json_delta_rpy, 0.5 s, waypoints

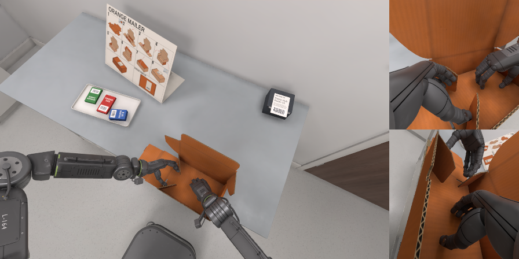R 492 -17 15, 1 0 -100, 49 87 0, 46, tips 13 11 105, 18 68 105, 4 69 105, -10 69 103, -23 70 92. L 492 108 56, -16 -70 -70, -98 22 0, 60, tips 14 -3 104, 17 -76 105, 4 -75 106, -10 -76 102, -24 -78 91. Base. Camera 419 -19 851, 35 16 -92, 47 -88 2

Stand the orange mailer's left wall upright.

{"right": {"position": {"x": -0.7, "y": -1.7, "z": -11.6}, "rotation": {"roll": -0.3, "pitch": 0.7, "yaw": -0.3}, "grip": 0.61, "thumb": {"thumb_x": -0.1, "thumb_y": -1.4, "thumb_z": 0.4}, "index": {"index_x": -1.0, "index_y": 1.1, "index_z": 0.0}, "middle": {"middle_x": -0.9, "middle_y": 2.6, "middle_z": 2.0}, "ring": {"ring_x": 0.0, "ring_y": 0.2, "ring_z": 0.0}, "little": {"little_x": 0.1, "little_y": 0.0, "little_z": 0.0}}, "left": {"position": {"x": 4.9, "y": 88.4, "z": -2.2}, "rotation": {"roll": 0.5, "pitch": -0.2, "yaw": 0.6}, "grip": 0.75, "thumb": {"thumb_x": -1.0, "thumb_y": 0.5, "thumb_z": -0.1}, "index": {"index_x": 0.1, "index_y": 0.1, "index_z": 0.0}, "middle": {"middle_x": 0.0, "middle_y": -0.2, "middle_z": 0.0}, "ring": {"ring_x": 0.0, "ring_y": 0.1, "ring_z": 0.0}, "little": {"little_x": 0.1, "little_y": -0.1, "little_z": 0.2}}, "base": {"forward": 0.1, "left": -0.1, "turn_left": 0.0}}
